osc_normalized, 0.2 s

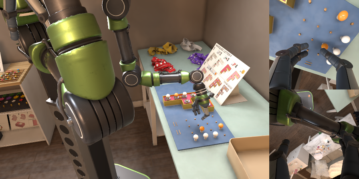R 234 -343 1600, 0 0 -100, 100 0 0, 126, tips 0 -75 146, 12 74 147, -12 74 147. L 472 332 900, -2 2 -100, 79 -62 -3, 30, tips 0 24 146, 12 -22 146, -12 -23 146. Base. Camera 624 -626 1736, -42 71 -56, 89 45 -9

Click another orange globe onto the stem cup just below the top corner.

[0.000, 0.000, 0.000, 0.000, 0.000, 0.000, -1.00, 0.000, 0.000, 0.000, 0.000, 0.000, 0.000, 0.000, 0.000, 0.000, 0.071, -0.109, -0.081, 0.000, 0.000, 0.000, 0.53, 0.000, 0.000, 0.000, 0.000, 0.000, 0.000, 0.000, 0.000, 0.000, 0.000, 0.000, 0.000]
